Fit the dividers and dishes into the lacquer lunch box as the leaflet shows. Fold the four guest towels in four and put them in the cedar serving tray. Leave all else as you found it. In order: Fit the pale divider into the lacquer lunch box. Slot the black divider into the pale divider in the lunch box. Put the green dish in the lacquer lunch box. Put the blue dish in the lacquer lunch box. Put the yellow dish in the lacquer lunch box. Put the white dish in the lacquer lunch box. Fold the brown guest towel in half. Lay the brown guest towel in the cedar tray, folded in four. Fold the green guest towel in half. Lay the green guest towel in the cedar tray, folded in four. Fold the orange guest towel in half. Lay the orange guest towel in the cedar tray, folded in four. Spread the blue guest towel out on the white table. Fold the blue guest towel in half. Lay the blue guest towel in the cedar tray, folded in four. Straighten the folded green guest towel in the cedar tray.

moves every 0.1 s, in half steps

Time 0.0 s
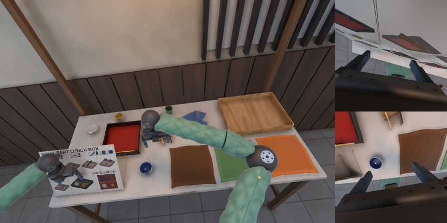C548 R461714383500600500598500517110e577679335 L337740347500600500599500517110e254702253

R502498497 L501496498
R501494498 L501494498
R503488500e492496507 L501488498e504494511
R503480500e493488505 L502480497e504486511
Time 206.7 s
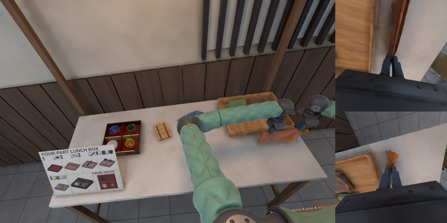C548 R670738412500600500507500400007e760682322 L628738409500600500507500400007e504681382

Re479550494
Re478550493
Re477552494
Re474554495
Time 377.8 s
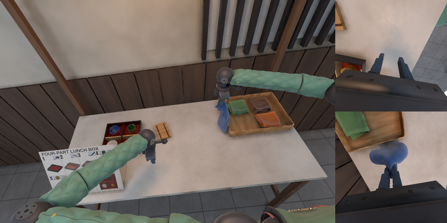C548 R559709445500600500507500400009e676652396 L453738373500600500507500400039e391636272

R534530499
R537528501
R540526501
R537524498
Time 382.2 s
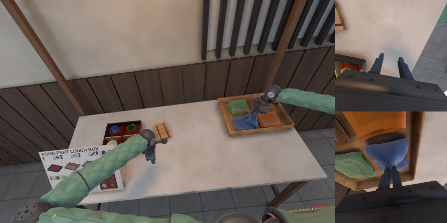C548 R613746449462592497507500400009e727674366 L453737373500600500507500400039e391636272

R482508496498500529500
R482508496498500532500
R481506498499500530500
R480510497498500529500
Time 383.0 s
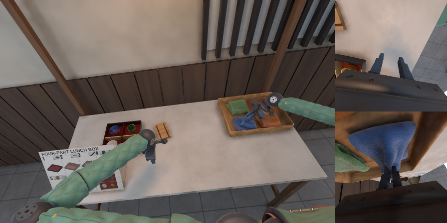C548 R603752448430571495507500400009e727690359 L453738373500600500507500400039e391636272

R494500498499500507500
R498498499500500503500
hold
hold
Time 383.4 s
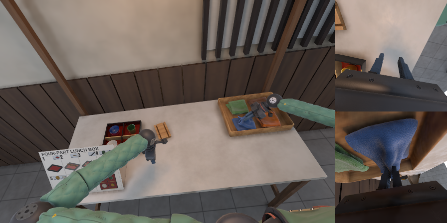C548 R602752448428570495507500400009e726691358 L453737373500600500507500400039e391636272

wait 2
R500498497
R495502496
R490504497
R487506497500500503500
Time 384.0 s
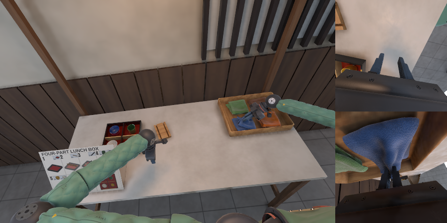C548 R600753448428569495507500400009e725692359 L453737373500600500507500400039e391636272

R488508499
R490508497
R488508496
R488510496
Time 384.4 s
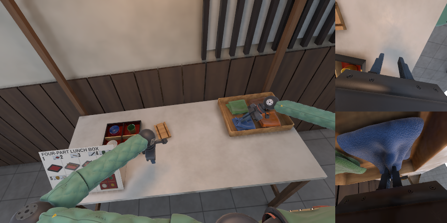C548 R598756448428569495507500400009e723694359 L453737373500600500507500400039e391636272

R490512497500500497500
R491512498501500496500
R493510499501500496500
R493512499501500496500
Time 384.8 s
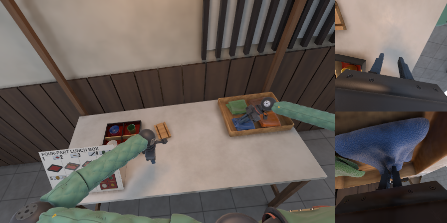C548 R596759448430571495507500400009e721694361 L453737373500600500507500400039e391636272

R494508498
R497504498500500497500
hold
R501498498
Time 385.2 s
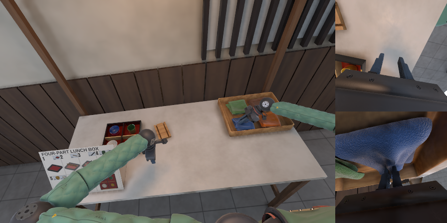C548 R595760448431572495507500400009e720694361 L453737373500600500507500400039e391636272

hold
R501498498
R501498498500500500505
R501500498501500498500
R501502498501500496517
R501502498499500494500
R501500498499500494513
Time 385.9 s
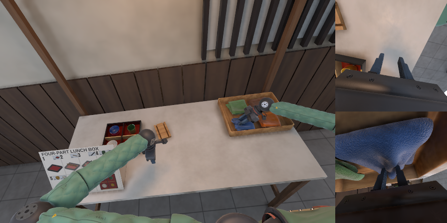C548 R595761448433574495507500400026e720694362 L453737373500600500507500400039e391636272

R501502498502500494500
R501502498502500494512
R502502497501500493500
R504500498501500493512
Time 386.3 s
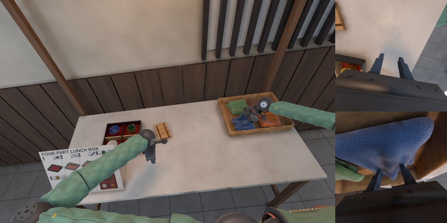C548 R595762448436577496507500400051e719692364 L453737373500600500507500400039e391636272

R503500500501500493500
R503500500501500493512
R502500497502500491500
R502500497501500493500e485488516
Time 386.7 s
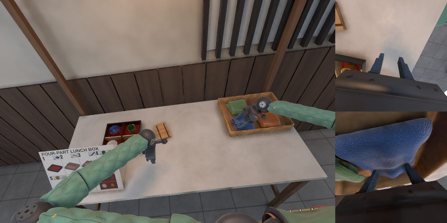C548 R595763448441581496507501400074e718690365 L453737373500600500507500400039e391636272

Re486492514
hold
R502498497501500498500
R503496500
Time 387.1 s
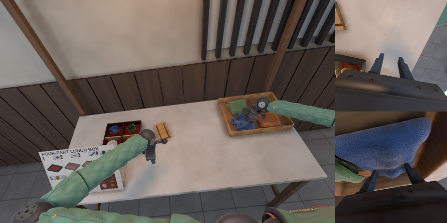C548 R595763448442582496507500400074e718689366 L453737373500600500507500400039e391636272

hold
hold
hold
R502488497500500497500
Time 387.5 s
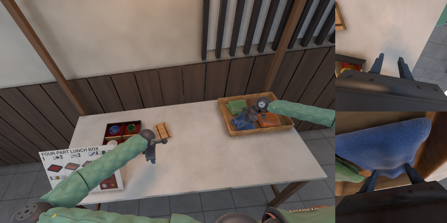C548 R595763448443582497507500400074e718688366 L453737373500600500507500400039e391636272

R502478497499500494500
R501466498500500490500
R498460499501500486490
R492462501502500478484
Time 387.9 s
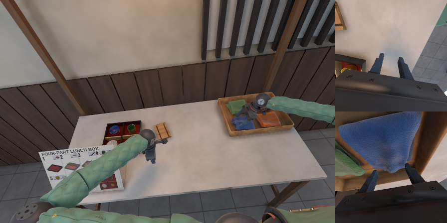C548 R595756448450587497507500400070e718684369 L453737373500600500507500400039e391636272

R488472503501498473468
R482476506501498470500
R481482508502500468483
R479488507503500467500
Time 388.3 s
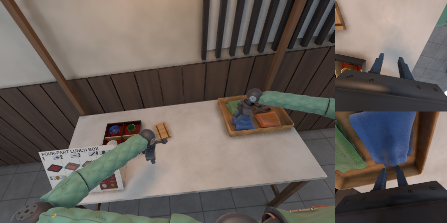C548 R590752450471596498507500400025e710676377 L453738373500600500507500400039e391636272

R481496508503500467484
R480510510502500468500
R483522509502500471492
R484532508503500474500
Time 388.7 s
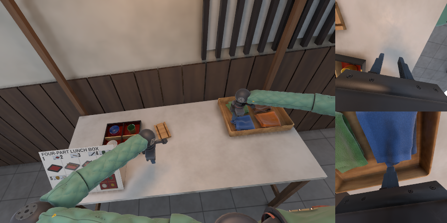C548 R586756452493600499507500400000e696671385 L453738373500600500507500400039e391636272

R491536505503500480500
R494540501501500488500
R500540497
R502532497
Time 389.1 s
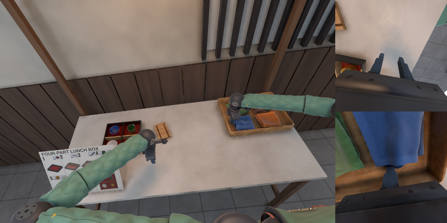C548 R585765453500600499507499400000e689674388 L453737373500600500507500400039e391636272

R503520500
R501508498
hold
R501498498
hold
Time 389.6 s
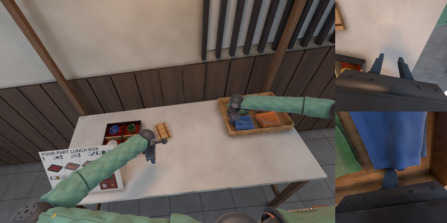C548 R585767453500600500507500400000e688675387 L453737373500600500507500400039e391636272

hold
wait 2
R501500498
hold
R502498504
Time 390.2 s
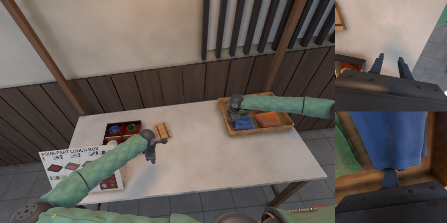C548 R585767453500600500507500400000e688675387 L453737373500600500507500400039e391636272

R501498508
R501500511
R501500511
R501498511
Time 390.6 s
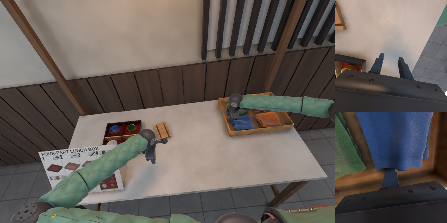C548 R585767456500600500507500400000e686675388 L453737373500600500507500400039e391636272

R503498512
R503500512
R501500511
R501498511
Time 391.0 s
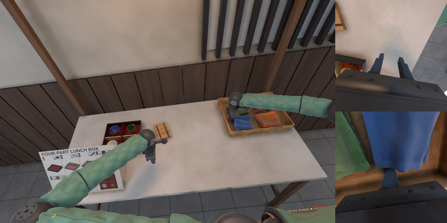C548 R585767459500600500507500400000e685675388 L453737373500600500507500400039e391636272

R501498511
hold
hold
hold
R501490498
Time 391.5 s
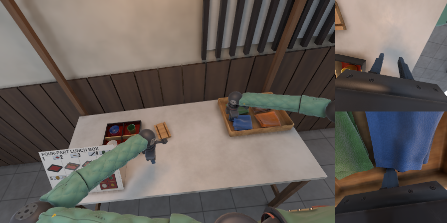C548 R585767460500600500507500400000e684675389 L453737373500600500507500400039e391636272

R501482498
R501470496500500503500
R501462493501500506514
R503456490499500514500
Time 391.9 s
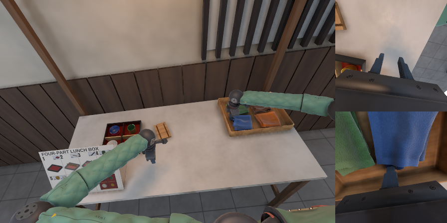C548 R584762460498600500507500400002e686673389 L453738373500600500507500400039e391636272

R502458484500500523525
R505464484499500527500
R505470481496500530512
R506474482497500533500
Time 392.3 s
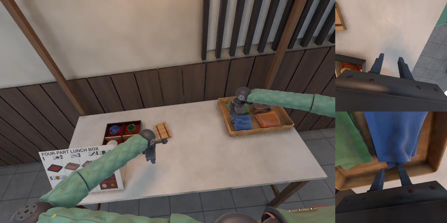C548 R585754457480598499507500400039e697674384 L453737373500600500507500400039e391636272

R506480482498500532505
R507486488500500523500
R506490489499500514500
R502492494498500509500
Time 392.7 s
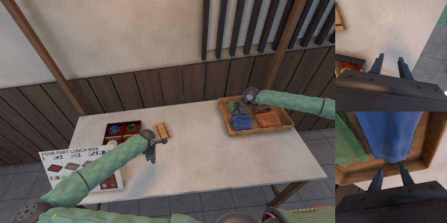C548 R586752454463593498507501400044e706678379 L453737373500600500507500400039e391636272

hold
hold
hold
R502500497499496494500
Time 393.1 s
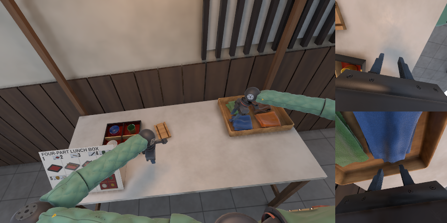C548 R586751454462592497507500400044e706678378 L453738373500600500507500400039e391636272

R502502494497492490500
R501504493496488486500
R502508491496486482500
R500506490496484479500
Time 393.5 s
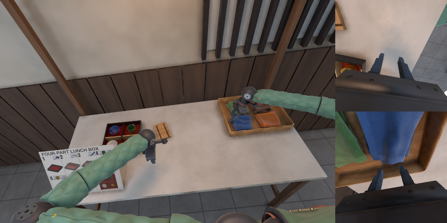C548 R586753453471596492515497401044e701676381 L453737373500600500507500400039e391636272

R503506490495484478500
R502506491495482478500
R503506492493482479500
R502508491493484479500
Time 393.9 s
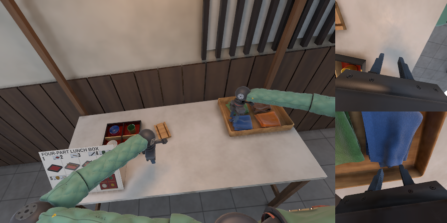C548 R586755451488598486526489404044e693673386 L453737373500600500507500400039e391636272

R503506492495484478500
R503506492496482479500
R505508494495484481500
R503514492496490486500
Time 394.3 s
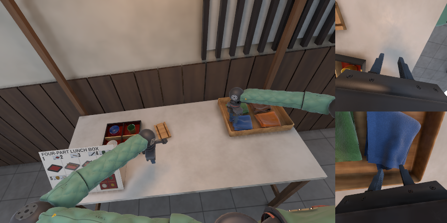C548 R586758450505598481535481408044e685671390 L453737373500600500507500400039e391636272

R502520494499496494500
R501526496
R502526497
R502520497
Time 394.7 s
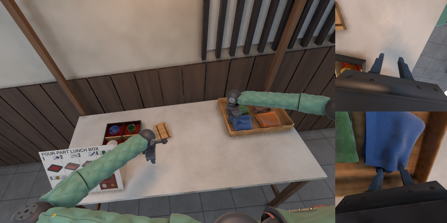C548 R586763449508598481536479409044e682673390 L453737373500600500507500400039e391636272

R502512497500500500497
R501504498
hold
hold
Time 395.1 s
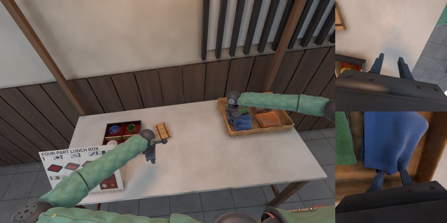C548 R586765449508598480536479409041e682674390 L453737373500600500507500400039e391636272

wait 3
R501500498500500500503
R501502498
R502504497
R502504497
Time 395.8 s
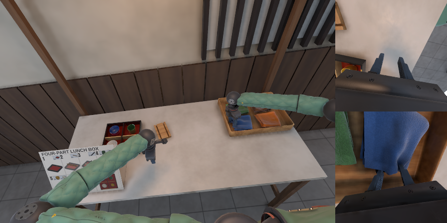C548 R586765449508598480536479409044e681674390 L453737373500600500507500400039e391636272

R502504497502500501497
hold
R502504497500500500509
R502504497
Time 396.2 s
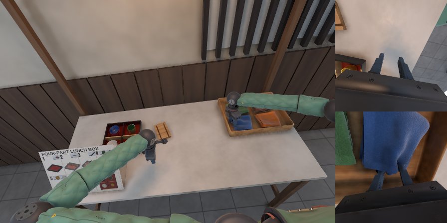C548 R586766449508598481536479409041e681674390 L453737373500600500507500400039e391636272

R502504497
hold
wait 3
R502504497502500501506
R502506497502504501500
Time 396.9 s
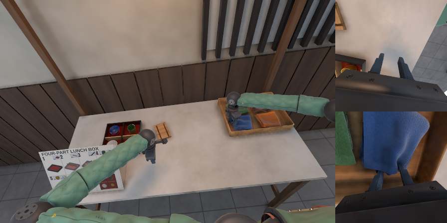C548 R586766449508598481536480409043e682674389 L453737373500600500507500400039e391636272

R505506497503506502512
R505504497504508501500
R505506497504508501506
R507506498502508501500
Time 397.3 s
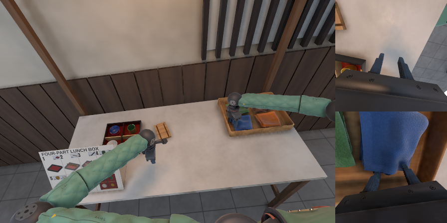C548 R586766449506599484531483406061e684675389 L453737373500600500507500400039e391636272

R507506498502506501506
R507504498503506500500
R505506497503508500507
R505506497502508501500
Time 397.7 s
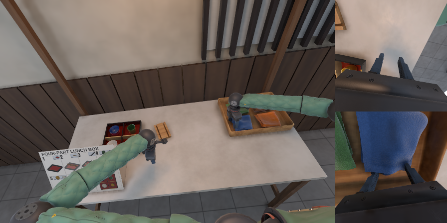C548 R587766449504599487527486405073e686675388 L453737373500600500507500400039e391636272

R505506497503508502506
R508504496502508501500
R508504496502506501500
R505504497
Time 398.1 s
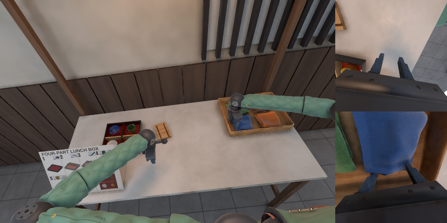C548 R587766449502599489523489403079e688675387 L453737373500600500507500400039e391636272

hold
hold
R504504495498502499504
R505506494
R503508492500502500508
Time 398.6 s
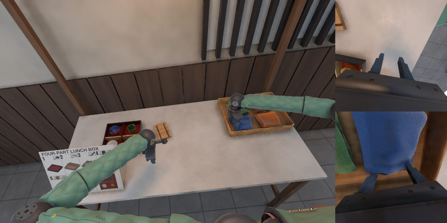C548 R587766449502599489522488403082e688675387 L453737373500600500507500400039e391636272

R503508492500504500500
R505508494500504500505
R506508492
R506508492498504499504
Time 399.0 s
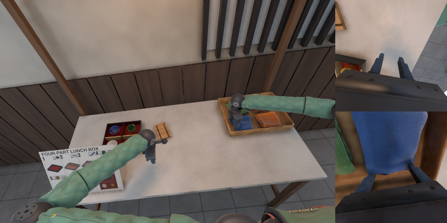C548 R587766449502600490520490403092e689675387 L453737373500600500507500400039e391636272

R506508492498504499500
R506508492498504499504
R506508492498504499500
hold
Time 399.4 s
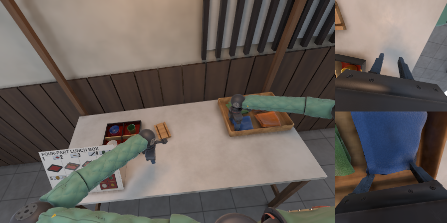C548 R588766448502600491518491402099e690675387 L453737373500600500507500400039e391636272

R505508494498502499500
hold
hold
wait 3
R504494495
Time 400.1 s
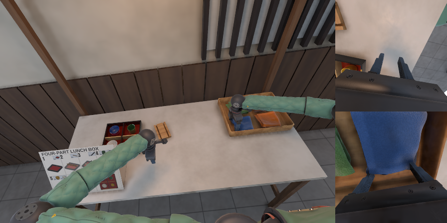C548 R588766448502600492517491402099e690675387 L453737373500600500507500400039e391636272

R505488494497502500500
R504476495
R504460498498502503500
R503450502501502508500
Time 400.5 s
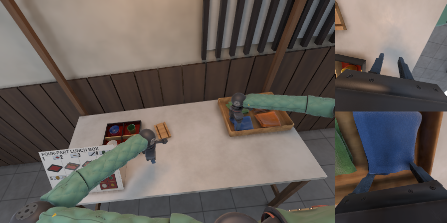C548 R588762448501599490516490402099e691673387 L453737374500600500507500400039e391636272

R503452505503504515500
R501454508504506518500
R503456512504508521500
R502456514504508521500
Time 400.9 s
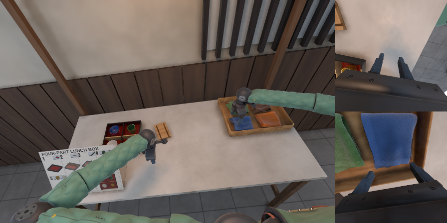C548 R588752450489599493513494401099e699671384 L453737373500600500507500400039e391636272

R502460517503508522500
R500458520503508525500
R501462521501508524500
R502470517500506520500
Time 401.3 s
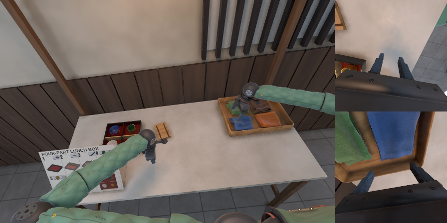C548 R588744454472596496508498400099e705672381 L453737373500600500507500400039e391636272

R500480510500504516500
R502490504
hold
hold
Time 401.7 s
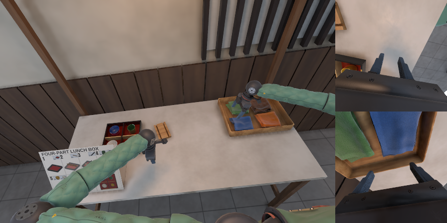C548 R588742456466594497506499400099e707673380 L453737373500600500507500400039e391636272

hold
R500500510501498496494
R497502526501496493480
R493506545503494490500
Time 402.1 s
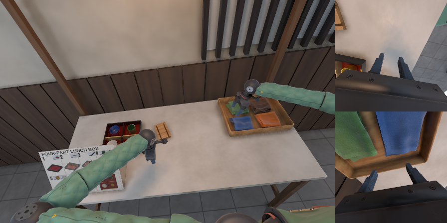C548 R588742460469595496508499400079e704672382 L453737373500600500507500400039e391636272

R492510555504494485486
R492510562504494482500
R493508563506492482487
R495510562506492482500
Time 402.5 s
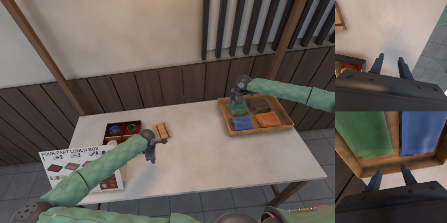C548 R586745474481598498514500401052e690670388 L453738374500600500507500400039e391636272

R497514562505492481488
R499518560505492481500
R500522558505490481493
R503532551504492482500
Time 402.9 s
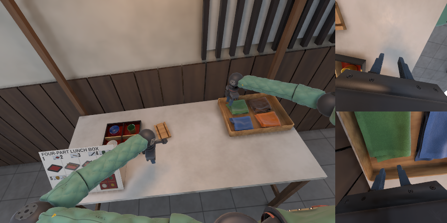C548 R585750487495600499520500402033e673668393 L453737373500600500507500400039e391636272

R505538542503494487500
R505536527502496491500
R504526511
R504512501
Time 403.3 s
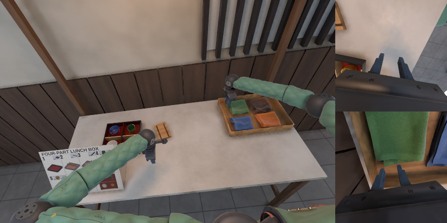C548 R585758492500600499522499403033e662670395 L453738373500600500507500400039e391636272

hold
hold
hold
R500504497
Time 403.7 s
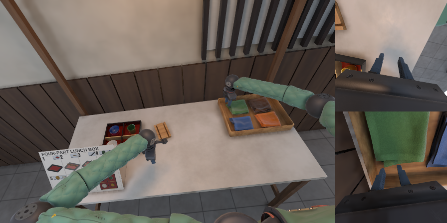C548 R585758492500600500522500403033e662670395 L453737373500600500507500400039e391636272

R501510496
R503516492502500501500
R505520491
R503524492
